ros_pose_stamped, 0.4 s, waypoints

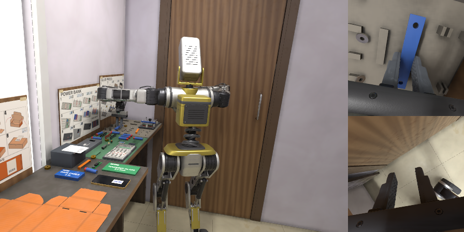R 384 -125 124, 28 -27 -92, -68 -74 1, 31. L 422 406 25, -6 2 -100, 39 92 0, 19. Base. Camera -1261 397 515, 95 -23 -23, -22 -97 7
right_pose: {position: {x: 0.3839, y: -0.1246, z: 0.1242}, orientation: {x: 0.914, y: -0.355, z: 0.182, w: 0.076}}
right_gripper: {position: 0.0308}
left_pose: {position: {x: 0.4219, y: 0.4057, z: 0.0252}, orientation: {x: -0.200, y: -0.979, z: -0.006, w: 0.031}}
left_gripper: {position: 0.0189}
base: {forward: 0.0000, left: 0.0000, turn_left: 0.000}

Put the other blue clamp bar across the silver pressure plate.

right_pose: {position: {x: 0.3835, y: -0.1256, z: 0.1245}, orientation: {x: 0.913, y: -0.356, z: 0.186, w: 0.073}}
left_pose: {position: {x: 0.4362, y: 0.3804, z: 0.0831}, orientation: {x: -0.200, y: -0.979, z: -0.005, w: 0.030}}
left_gripper: {position: 0.0109}
base: {forward: 0.0001, left: 0.0000, turn_left: 0.000}
